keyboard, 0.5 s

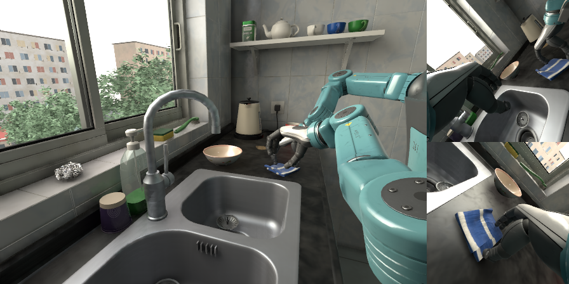R 281 329 812, -4 100 0, -90 -3 43, 63, tips 15 5 124, 21 81 125, 4 84 125. L 189 220 586, -26 88 39, 49 47 -74, 44, tips 15 -17 125, 21 -76 125, 4 -75 125. Camera 349, -1 28 96, 100 2 0

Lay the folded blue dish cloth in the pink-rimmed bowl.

R> a12 r33 s15 k1 e15 l1 x7 thumb 0 -1 0 index 0 4 0 middle 0 -4 0
